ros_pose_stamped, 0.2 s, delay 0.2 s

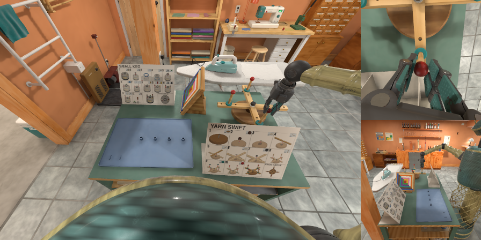R 684 -460 1024, 0 0 -100, -35 -94 0, 27. Base. Head 3 50. Camera 127 3 1565, 64 4 -77, 6 -100 0
pose: {position: {x: 0.6836, y: -0.4602, z: 1.0236}, orientation: {x: -0.984, y: 0.178, z: 0.001, w: 0.000}}
gripper: {position: 0.0265}
base: {forward: 0.0000, left: 0.0000, turn_left: 0.000}
head: {pan: 0.057, tilt: 0.875}

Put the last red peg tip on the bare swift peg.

pose: {position: {x: 0.6772, y: -0.4598, z: 1.0139}, orientation: {x: -0.984, y: 0.178, z: -0.021, w: 0.006}}
gripper: {position: 0.0012}
